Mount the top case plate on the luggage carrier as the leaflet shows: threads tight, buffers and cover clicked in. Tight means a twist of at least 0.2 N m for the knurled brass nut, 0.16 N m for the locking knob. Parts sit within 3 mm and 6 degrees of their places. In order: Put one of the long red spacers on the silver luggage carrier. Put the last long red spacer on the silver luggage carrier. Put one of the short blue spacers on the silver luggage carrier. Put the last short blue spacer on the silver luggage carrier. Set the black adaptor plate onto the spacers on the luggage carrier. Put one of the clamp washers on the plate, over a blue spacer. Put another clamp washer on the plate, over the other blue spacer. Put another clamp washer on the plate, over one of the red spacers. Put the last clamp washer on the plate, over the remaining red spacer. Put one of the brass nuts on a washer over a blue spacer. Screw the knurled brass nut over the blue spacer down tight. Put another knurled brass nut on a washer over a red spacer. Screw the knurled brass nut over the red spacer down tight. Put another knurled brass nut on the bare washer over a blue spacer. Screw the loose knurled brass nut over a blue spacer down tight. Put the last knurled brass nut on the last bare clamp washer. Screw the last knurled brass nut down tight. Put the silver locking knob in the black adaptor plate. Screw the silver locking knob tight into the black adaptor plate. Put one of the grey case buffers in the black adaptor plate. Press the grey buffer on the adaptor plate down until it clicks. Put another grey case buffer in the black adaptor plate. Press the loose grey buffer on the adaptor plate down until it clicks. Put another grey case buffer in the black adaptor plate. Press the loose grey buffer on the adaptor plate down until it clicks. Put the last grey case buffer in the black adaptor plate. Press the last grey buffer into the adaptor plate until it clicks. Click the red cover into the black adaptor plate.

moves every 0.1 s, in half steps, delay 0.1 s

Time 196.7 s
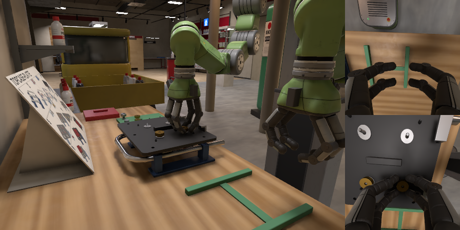C516 R510554408500600500577500564013t518485647i518515646m482514646r482486647e556508468 L561547347500600500547500412024t518520631i518480631m482480631r482520630e613510399

R502498502498376500500
R500498502498378500500
R500498502500378500500
R502498502500378500500
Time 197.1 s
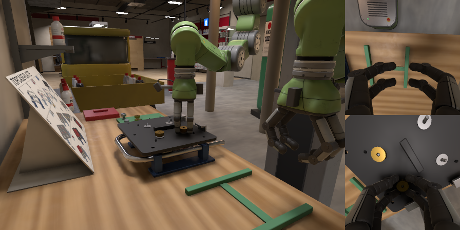C516 R510554408500600500487500599013t518485647i518515646m482514647r482486647e557504468 L561547347500600500547500412024t518520631i518480631m482480631r482520630e613510399

R502498502500376500500
R502500504500386500500
R502498502498428500500
R502498502498472500500
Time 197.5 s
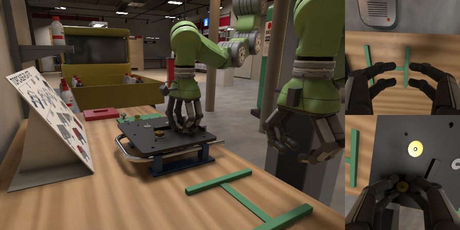C516 R510554408500600500418500557013t518485647i518515646m482514647r482486646e557501469 L561547347500600500547500412024t518520631i518480631m482480631r482520630e613510399

hold
hold
R500500502500504500500t500503500i500498500m500496499r500502500
R500500502500506500500t500505500i500496500m500494499r500505500
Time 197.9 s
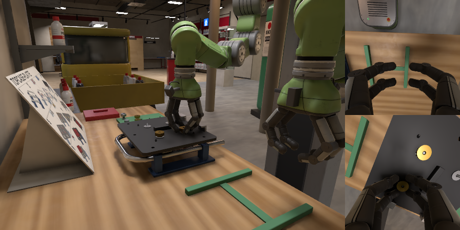C516 R510554408500600500415500553013t518485647i518515646m482514647r482486646e557501469 L561547347500600500547500412024t518520631i518480631m482480631r482520630e613510399

R502498502500510500500t500505500m500495500
R502498502500520502500t500505500i500496500m500496500r500505500
R502498502500558502500t500505500i500496500m500495500r500505500
R502500502500598500500t500505500i500496501m500494500r500501500
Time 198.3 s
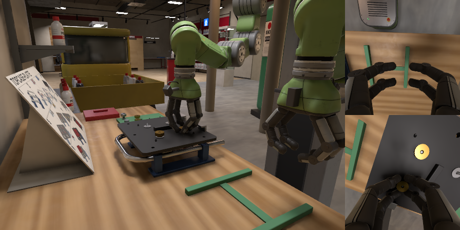C516 R510554408500600500423500563003t518491647i518510646m482509647r482491647e557502469 L561547347500600500547500412024t518520631i518480631m482480631r482520630e613510399

R500500502500618500500i500496501r500499500
R500500502500622500500t500504498i500496498m500495497r500505498
R502500502500622500500t500508495i500489494m500488493r500514494
R502500502500622500500t500513493i500483490m500481489r500520490
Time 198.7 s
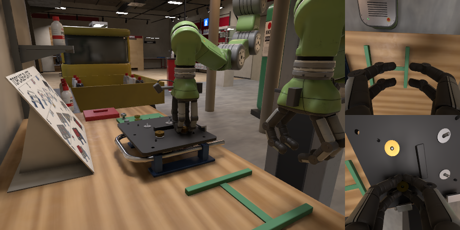C516 R510554408500600500485500599000t518493647i518508647m482507648r482492647e557504468 L561547347500600500547500412024t518520631i518480631m482480631r482520630e613510399

R502498502500622500500t500515493i500482490m500479489r500520490
R502498502500622500500
R502498502500622500500
R502496502500622502500m500480490
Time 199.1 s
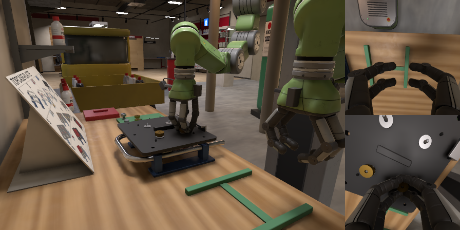C516 R510555408500600500567500575000t519498645i518504644m482506646r482495645e556508468 L561547347500600500547500412024t518520631i518480631m482480631r482520630e613510399

R500496502500622502500
R500498502500622500500
R500498502498622500500
R502498502500622500500r500517491
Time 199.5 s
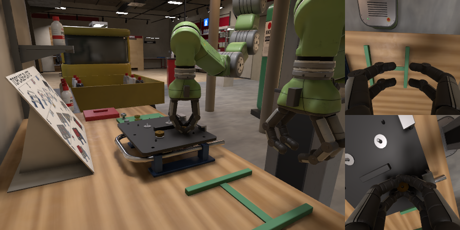C516 R510554408500600500599500485000t519497646i518504644m482503646r482497645e556512467 L561547347500600500547500412024t518520631i518480631m482480631r482520630e613510399

R502498502500622500500i500485493
R502498502500622500500
R502498502500622500500
R502498502500622500500m500482490
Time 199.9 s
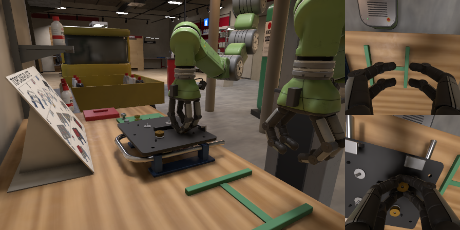C516 R510554408500600500551500414000t519497646i518503645m482504646r482498645e555514466 L561547347500600500547500412024t518520631i518480631m482480631r482520630e613510399

R502498502498622500500i500485492
R502498502498622500500
R502498502500622500500
R502498502500624500500
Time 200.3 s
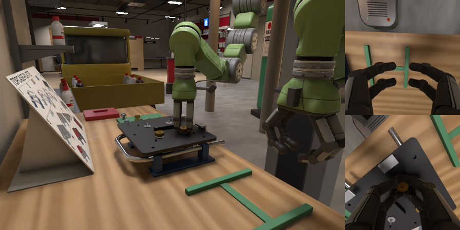C516 R510554408500600500466500406000t519497646i518503645m482504646r482497645e555517466 L561547347500600500547500412024t518520631i518480631m482480631r482520630e613510399

R502498502500622500500
R502498502500622500500t499513493
R502498502500622500500
R502498502498614502500t499510496i500491496m500486494r500511495
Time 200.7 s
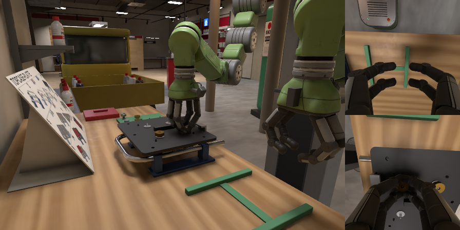C516 R510554408500600500410500457000t519496646i518503644m482505646r482498645e554518465 L561547347500600500547500412024t518520631i518480631m482480631r482520630e613510399

R502498502498574502500t499510495m500485493
R502498502500530500500t499512494i500490495m500483492r500512494
Rt499514493i500487494m500480490r500513493
Rt499516492i500485493m500478489r500515492
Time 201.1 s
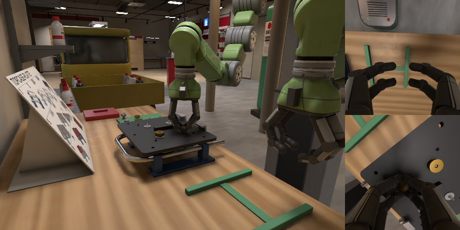C516 R510554408500600500401500511000t519493647i518503645m482507647r482499645e555519465 L561547347500600500547500412024t518520631i518480631m482480631r482520630e613510399

Ri500484492m500477488r500516491
Ri500485492m500478488r500515492
Rt500513493i500488493m500481490r500511493
Rt500501496i500501498m500495495r500498498
Rt499488499i500515502m500511499r500482502
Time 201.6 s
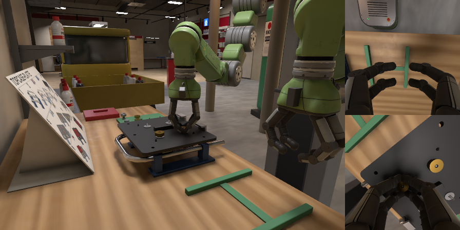C516 R510554408500600500401500511000t519493647i518503645m482507648r482500645e554519465 L561547347500600500547500412024t518520631i518480631m482480631r482520630e613510399

R500496502t499483500i500521503m500517500r500477503
Ri500522504m500518501r500476504
Rm500511500r500483501
Ri500504500m500504500r500494500
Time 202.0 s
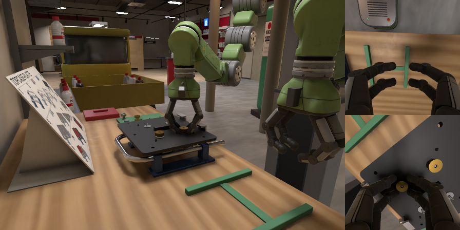C516 R510554408500600500401500511030t518477647i518522647m482522647r482479647e554519465 L561547347500600500547500412024t518520631i518480631m482480631r482520630e613510399

Rr500495500
R504496502500492500500r500496501
R504486502500480500500
R502482504500454500500
